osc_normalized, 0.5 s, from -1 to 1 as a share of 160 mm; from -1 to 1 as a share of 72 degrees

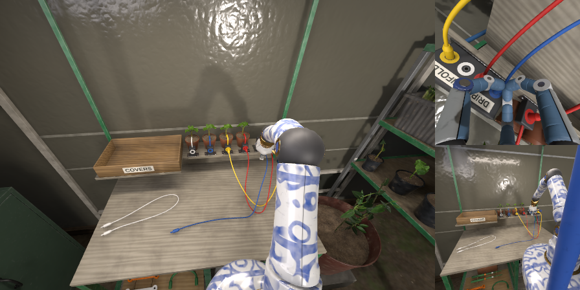R 694 -174 198, 52 -17 -84, -3 97 -22, 0, tips 0 -13 133, 6 1 133, -3 1 134. Base. Camera 24 142 794, 78 -8 -62, -10 -99 0

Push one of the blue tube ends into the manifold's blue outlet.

[0.076, -0.004, -0.033, 0.000, 0.000, 0.000, 0.59, 0.000, 0.000, 0.000, 0.000, 0.000, 0.000, 0.000, 0.000, 0.000, -0.006, 0.001, -0.001]
